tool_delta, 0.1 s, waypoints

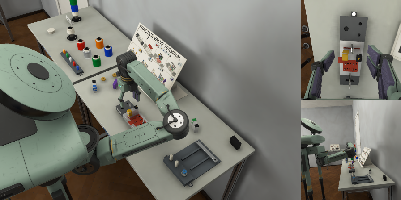R -94 998 979, 0 100 1, 79 0 62, 71. Base. Camera 1115, 1 71 70, 100 -1 0

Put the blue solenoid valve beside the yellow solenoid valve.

R612486481500500446500 B500500500
